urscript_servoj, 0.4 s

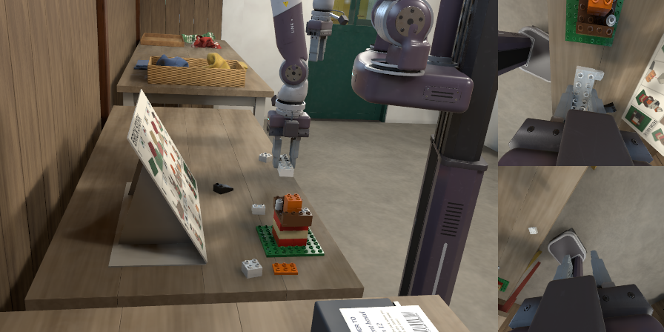R joints 38 -2 36 115 0 32 -19, 285 -362 323, 0 0 -100, -33 -94 0, 37. L joints 11 33 41 119 -4 -13 102, 283 230 137, 1 -1 -100, 95 33 0, 30. Torso joints 803. Base. Camera 142 1306 525, 19 -92 -35, -97 -23 7
servoj([0.6597, -0.0433, 0.6292, 2.0003, 0.0053, 0.5501, -0.3243]) # right
rq_move(154) # right
servoj([0.1996, 0.5698, 0.7083, 2.0769, -0.0765, -0.2202, 1.7771]) # left
rq_move(173) # left
set_torso([0.803])
set_base([0.000, 0.000, 0.0000])

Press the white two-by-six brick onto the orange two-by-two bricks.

servoj([0.6586, -0.0444, 0.6295, 2.0013, 0.0024, 0.5485, -0.3207]) # right
servoj([0.6259, 0.5331, 0.6952, 2.0761, -0.0319, -0.1675, 1.3627]) # left
rq_move(255) # left
